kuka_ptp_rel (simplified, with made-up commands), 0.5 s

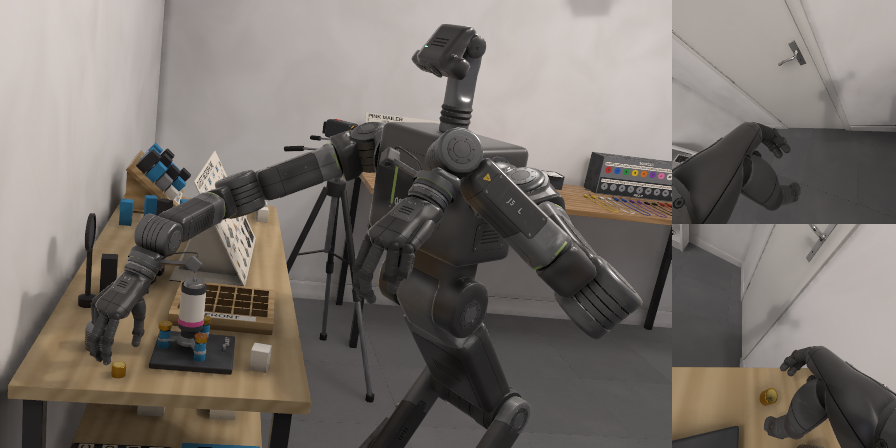R joints 64 23 -68 60 57 -49 10, 644 -127 56, 0 0 -100, 90 43 0, 69, tips 15 5 124, 24 89 125, 6 89 125, -10 40 66, -21 40 59. L joints 62 60 -32 118 60 -103 48, 452 327 330, 0 0 -100, -98 -18 0, 45, tips 15 -17 124, 24 -76 125, 6 -77 125, -10 -40 66, -21 -39 59. Torso joints 336. Base. Camera 1132 1023 690, -62 -74 -27, -78 60 14

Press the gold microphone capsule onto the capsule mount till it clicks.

R: PTP_REL {A1 -0.30, A2 -0.61, A3 -0.08, A4 -1.50, A5 0.45, A6 0.40, A7 -1.25}
R: GRIP(66.1)
R: SET_thumb({thumb_x 0.6, thumb_y 3.4, thumb_z -0.7})
R: SET_index({index_x 0.0, index_y -2.6, index_z 0.0})
R: SET_middle({middle_x -0.3, middle_y -3.1, middle_z 0.3})
L: GRIP(45.0)
